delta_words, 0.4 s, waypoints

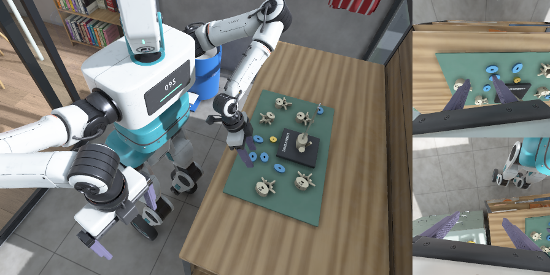R -161 610 209, 0 100 0, 60 0 80, 128. L 179 810 544, 42 90 -10, 23 0 97, 66. Base. Camera 889, 2 79 61, 100 -2 0

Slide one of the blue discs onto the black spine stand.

R right 0 tipaway 0 L right 21 down 36 away 37 cw 2 B500500500
